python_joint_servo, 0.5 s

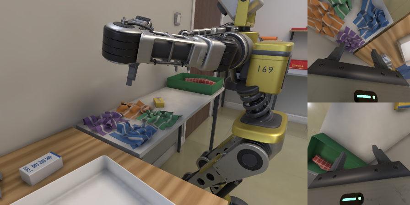R joints 112 56 -112 102 -79 86 -103, 444 -284 183, 0 -3 -100, 56 83 -3, 79. L joints 104 65 -88 127 -90 100 -85, 375 265 227, 19 13 -97, -56 83 0, 79. Torso joints 337. Base. Camera -150 805 413, 57 -75 -35, -79 -61 1
right.servo_j([1.963, 0.976, -1.951, 1.773, -1.387, 1.504, -1.804])
right.gripper.move(0.079)
left.servo_j([1.808, 1.130, -1.532, 2.213, -1.564, 1.738, -1.487])
left.gripper.move(0.079)
torso.move(0.337)
base.move(0.000, 0.000, 0.000)

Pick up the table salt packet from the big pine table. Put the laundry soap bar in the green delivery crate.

right.servo_j([1.900, 0.777, -1.911, 1.763, -1.357, 1.430, -1.544])
left.servo_j([1.740, 1.320, -1.582, 2.183, -1.804, 1.733, -1.434])
